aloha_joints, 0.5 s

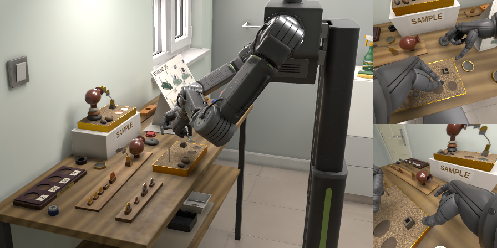R joints 31 48 -66 88 99 -21 1, 475 -129 69, -18 64 -74, 96 27 0, 40, tips 13 3 104, 13 75 105, 5 36 63, -8 34 56, -17 33 50. L joints 33 24 -68 106 32 -69 86, 392 -48 96, -35 -48 -80, -91 -3 41, 0, tips 12 -33 104, 14 -43 105, 5 -38 53, -9 -35 47, -18 -35 43. Torso joints 869. Base. Camera 53 1550 721, 20 -92 -34, -98 -21 0
[0.571, 0.421, -1.192, 1.843, 0.561, -1.204, 1.497, 0.00, 0.012, -0.033, 0.104, 0.014, -0.043, 0.105, 0.005, -0.038, 0.053, -0.009, -0.035, 0.047, -0.018, -0.035, 0.043, 0.547, 0.844, -1.150, 1.531, 1.723, -0.365, 0.022, 0.50, 0.013, 0.003, 0.104, 0.013, 0.075, 0.105, 0.005, 0.036, 0.063, -0.008, 0.034, 0.056, -0.017, 0.033, 0.050, 0.869, 0.000, 0.000, 0.000]

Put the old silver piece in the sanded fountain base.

[0.509, 0.289, -1.246, 1.696, 0.474, -1.171, 1.536, 0.00, 0.015, -0.044, 0.100, 0.016, -0.031, 0.101, 0.005, -0.037, 0.053, -0.008, -0.035, 0.047, -0.018, -0.035, 0.043, 0.547, 0.844, -1.149, 1.531, 1.724, -0.366, 0.022, 0.50, 0.013, 0.003, 0.104, 0.013, 0.075, 0.105, 0.005, 0.036, 0.063, -0.008, 0.034, 0.056, -0.018, 0.033, 0.050, 0.869, 0.000, 0.000, 0.000]
